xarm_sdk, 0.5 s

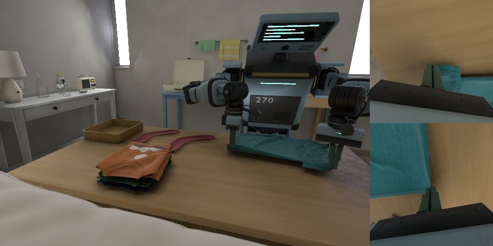R 586 -184 50, -1 0 -100, 100 -1 -1, 2. L 678 133 52, 3 -1 -100, -39 -92 -1, 2. Base. Camera 1384 -130 354, -92 -29 -27, -30 95 0
right.set_servo_cartesian([586.0, -183.8, 49.8, -179.4, 0.0, 89.7])
right.set_gripper_position(18)
left.set_servo_cartesian([677.7, 132.8, 51.7, -179.7, -1.7, -23.2])
left.set_gripper_position(15)
base.move(0.0, 0.0, 0.0)

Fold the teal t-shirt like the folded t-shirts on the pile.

right.set_servo_cartesian([605.0, -183.5, 47.8, -180.1, 0.3, 89.6])
right.set_gripper_position(27)
left.set_servo_cartesian([694.0, 133.8, 48.5, -179.3, -2.7, -19.9])
left.set_gripper_position(18)
base.move(-0.1, 0.0, 0.0)
